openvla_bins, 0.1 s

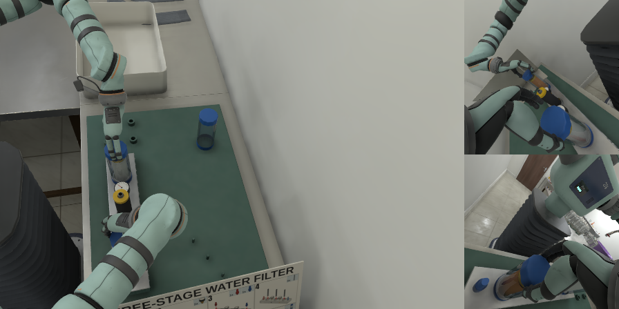R -248 191 809, -14 57 81, -93 -36 9, 51, tips 13 7 105, 18 72 106, 3 71 105. L -305 -26 919, -15 57 81, -24 -82 53, 67, tips 13 1 105, 17 -79 105, 3 -79 105. Base. Camera 985, 14 -57 -81

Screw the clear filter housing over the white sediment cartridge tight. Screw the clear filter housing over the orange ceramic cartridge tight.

128 128 128 128 128 128 115 128 128 128 128 128 128 128 128 128 128 128 128 128 128 128 211 128 128 128 128 128 128 128 128 128 128 128 128
